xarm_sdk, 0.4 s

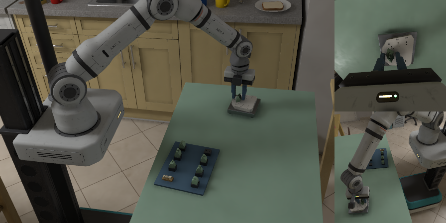R 602 337 57, 0 1 -100, 98 -19 0, 29. Base. Camera 657 -979 968, -21 77 -60, 98 21 -8
arm.set_servo_cartesian([602.0, 337.0, 57.1, 179.8, -0.3, 79.2])
arm.set_gripper_position(223)
base.move(0.0, 0.0, 0.0)

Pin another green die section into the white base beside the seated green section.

arm.set_servo_cartesian([588.5, 285.5, 87.1, 179.7, -0.4, 79.2])
base.move(0.2, 0.0, 0.0)
